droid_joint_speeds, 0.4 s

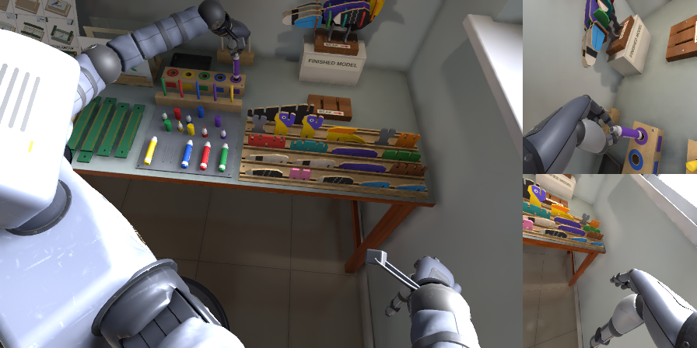R joints 2 127 -25 123 86 -20 39, 437 -427 994, 0 0 -100, 100 0 0, 96, tips 15 -12 123, 21 106 124, 4 106 125, -13 107 122, -28 104 102. L joints 67 37 -53 62 42 -64 15, 741 365 935, 5 21 -98, -100 2 -5, 2, tips 15 -35 124, 16 -59 126, 7 -44 64, -10 -43 58, -21 -41 52. Torso joints 673. Base. Camera 79 -320 1649, 44 34 -83, 69 -72 6

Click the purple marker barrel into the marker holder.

[0.00, 0.00, 0.00, 0.00, 0.00, 0.00, 0.00, 0.00, 0.000, 0.000, 0.000, 0.000, 0.000, 0.000, 0.000, 0.000, 0.000, 0.000, 0.000, 0.000, 0.000, 0.000, 0.000, -0.03, -0.01, -0.02, 0.00, -0.07, 0.03, 0.03, 1.00, 0.000, 0.000, 0.000, 0.000, 0.000, 0.000, 0.000, 0.000, 0.000, 0.000, 0.000, 0.000, 0.000, 0.000, 0.000, 0.000, 0.000, 0.000, 0.000]
